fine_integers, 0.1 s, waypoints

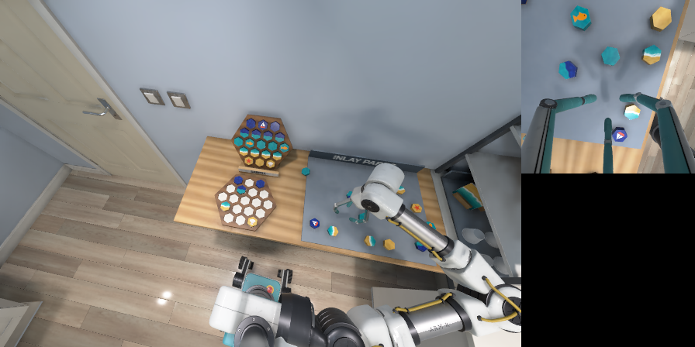R 460 -265 82, -1 1 -100, -96 27 1, 52, tips 0 -32 199, 28 16 200, -28 16 200. Base. Camera 129 8 880, 46 13 -88, 26 -97 -1
46040,-26518,8225,18910,-25047,-163,5181,0,-3233,19935,2776,1622,19954,-2813,1615,19986,0,0,0

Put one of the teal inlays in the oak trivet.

47749,-36237,7304,16619,-26586,-19,5132,0,-3189,19932,2752,1600,19951,-2829,1614,19982,-8,-66,0
